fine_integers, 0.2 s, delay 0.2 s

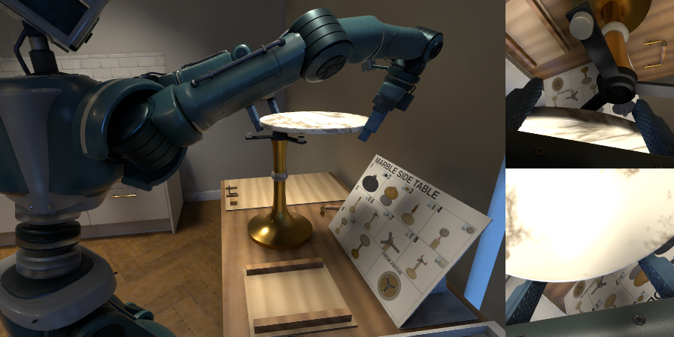R 495 -497 393, -3 40 -92, 100 0 -3, 102. L 500 -211 391, 0 -40 -92, 100 -3 1, 101. Base. Camera -228 -621 559, 79 51 -35, 53 -84 -4
49511,-49738,39348,-19949,-19743,-3781,10174,50046,-21076,39069,20228,19644,-4125,10149,0,0,0

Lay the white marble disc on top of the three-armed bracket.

50252,-48549,40306,-19706,-19931,-4169,10009,50319,-21523,39891,19839,19773,-4292,9993,-11,-8,-3
